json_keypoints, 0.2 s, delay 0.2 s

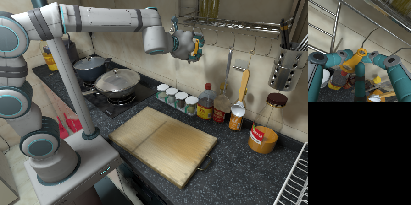R 195 701 1243, 0 94 -34, 100 0 0, 18, tips 0 -27 179, 10 8 177, -14 10 176. Camera 673 1 1538, -62 53 -58, 69 72 -8
{"arm": {"points": [194.8, 588.2, 1284.1, 175.7, 700.9, 1242.9, 213.7, 700.9, 1242.8], "thumb": [0.0, -26.7, 178.7], "index": [10.3, 7.7, 176.9], "middle": [-14.0, 9.6, 176.1]}}

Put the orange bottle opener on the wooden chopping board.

{"arm": {"points": [196.3, 548.9, 1293.8, 184.8, 661.7, 1252.7, 207.4, 661.7, 1252.7], "thumb": [0.0, -15.7, 173.7], "index": [5.3, -1.4, 171.9], "middle": [-11.4, 4.3, 174.2]}}
